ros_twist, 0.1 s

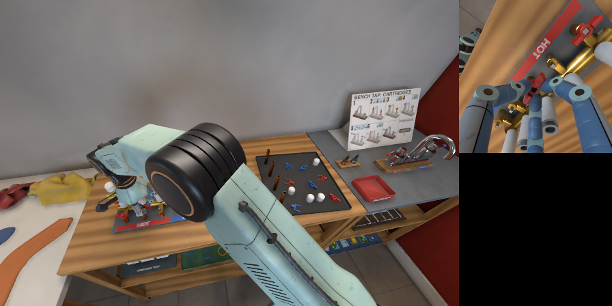R 414 438 974, -2 -1 -100, 99 15 -2, 10, tips 0 -15 146, 12 6 146, -9 5 145. Base. Head -11 45. Camera 50 195 1561, 69 -13 -71, -18 -98 0

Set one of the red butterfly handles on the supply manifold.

twist: {linear: {x: 0.037, y: 0.084, z: -0.066}, angular: {x: -0.01, y: -0.03, z: -0.36}}
gripper: {position: 0.000}
thumb: {thumb_x: 0.000, thumb_y: 0.000, thumb_z: 0.000}
index: {index_x: 0.000, index_y: 0.000, index_z: 0.000}
middle: {middle_x: 0.000, middle_y: 0.000, middle_z: 0.000}
cmd_vel: {linear: {x: 0.000, y: 0.000}, angular: {z: 0.00}}
head: {pan: 0.00, tilt: 0.00}
